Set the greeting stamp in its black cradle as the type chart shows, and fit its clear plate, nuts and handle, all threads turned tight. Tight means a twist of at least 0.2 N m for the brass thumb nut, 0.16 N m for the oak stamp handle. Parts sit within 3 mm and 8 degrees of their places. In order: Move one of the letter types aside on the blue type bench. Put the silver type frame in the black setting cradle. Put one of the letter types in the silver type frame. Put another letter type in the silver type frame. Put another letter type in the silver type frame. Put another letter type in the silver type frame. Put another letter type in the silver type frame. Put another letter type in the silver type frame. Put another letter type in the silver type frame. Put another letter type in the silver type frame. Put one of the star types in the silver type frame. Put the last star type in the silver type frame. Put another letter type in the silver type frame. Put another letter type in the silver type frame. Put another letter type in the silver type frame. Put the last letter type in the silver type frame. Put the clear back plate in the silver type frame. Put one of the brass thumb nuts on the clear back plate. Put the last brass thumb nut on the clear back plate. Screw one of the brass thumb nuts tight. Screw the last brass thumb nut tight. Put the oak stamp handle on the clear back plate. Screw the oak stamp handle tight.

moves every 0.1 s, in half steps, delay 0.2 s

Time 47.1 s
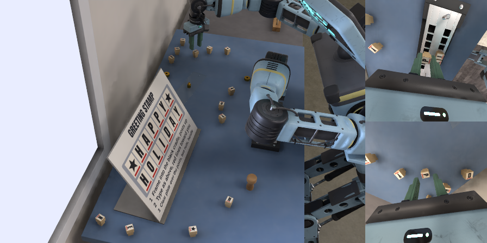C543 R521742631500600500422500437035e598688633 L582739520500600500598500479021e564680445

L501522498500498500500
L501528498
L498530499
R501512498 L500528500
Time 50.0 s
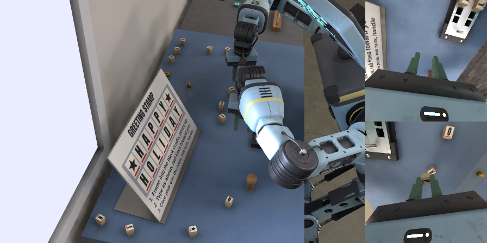C543 R563735559499600500400499492021e597677628 L556726483500600501598500479032e575681408

R565500395498526499500e458476409
R559502405498524499500e467474410
R542512432498518499500
R520524465498510499500
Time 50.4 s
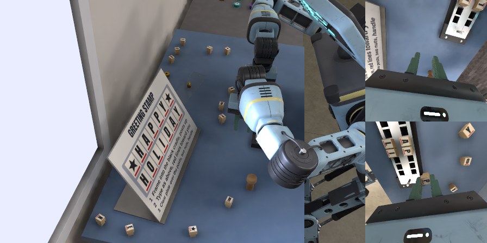C543 R579735532499600500401499515021e585670606 L556726483500600500598500480032e575681408

R508522488 L499500502
R501510498
R500502500
hold
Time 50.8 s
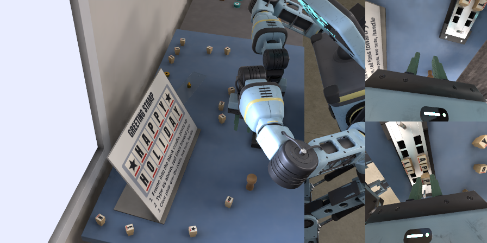C543 R584739525500600499402500522021e582671601 L556726483500600500598500480032e575681408

hold
R499508502
R500520500500502500500
R500528500
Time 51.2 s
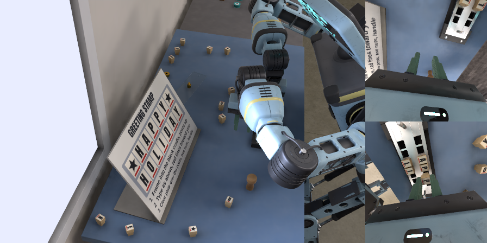C543 R584739525500600499402500522021e582671601 L556726483500600500598500480032e575681408

R502528501
R500526500
R500522500
R500516500
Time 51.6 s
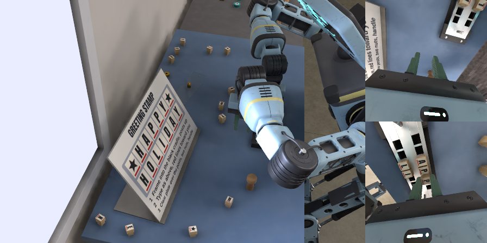C543 R584746525500600499403500522021e581675600 L556726483500600500598500480032e575681408

R500508500500500500511
R500504500
hold
hold
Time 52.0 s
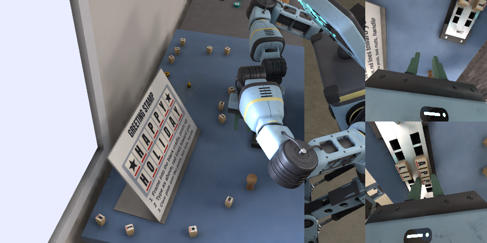C543 R584748525500600499403500522031e581676600 L556726483500600500598500480032e575681408

hold
R500486500
R500466500
R497440508
R494416517e524450525 L500500500500500500503
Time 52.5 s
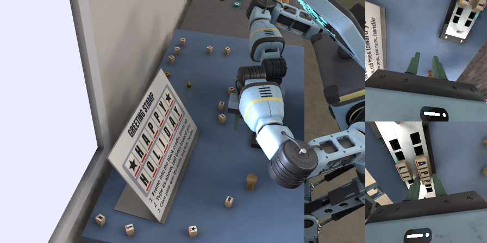C543 R584747525500600499403500522032e581676600 L556726483500600500598500480032e575681408

R487414546e535456549 L499500513500490500500
R479428581e546476580 L495498530500478500500
R472456610 L487498558500458500500
R467482622 L480496582500438500500
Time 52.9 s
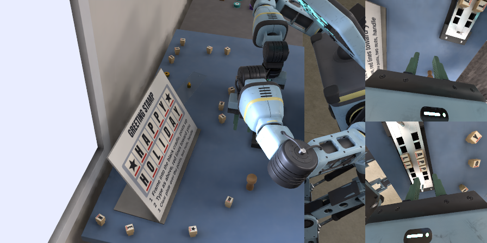C543 R582729532499600499403500522032e589667612 L556726484500600501599500485035e573680411

R466500623 L477496602500424500500e467476600
R466506623 L476496615500412500500e471474612
R470506616 L475494620500408500500e478478619
R472504606 L474496621500408500500e487484625
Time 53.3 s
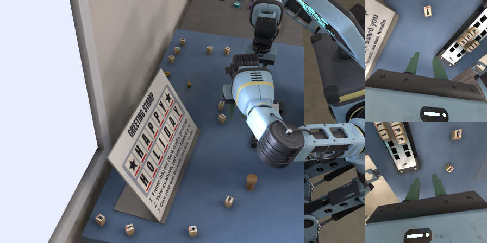C543 R576725556500600499403500522032e600671629 L553725501500600500597500526035e568677425

R477504580 L475508617501412503500e496490617
R485502552 L476524608501418503500e502502611
R493500526 L483548579502438501500
R497502508502502501500 L490572546502464501500
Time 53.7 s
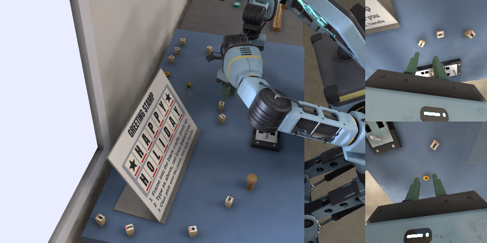C543 R570726580500600499403500522032e614677644 L547726530500600500551500586035e566674458

R498500499 L494570520502482501500
L497552505
L499528502
hold
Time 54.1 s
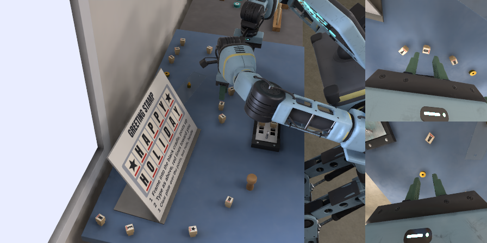C543 R569726582500600499403500523032e615678644 L545738540500600500528500596035e565680465

hold
hold
hold
L501518498500498500500
L501534498e498510499
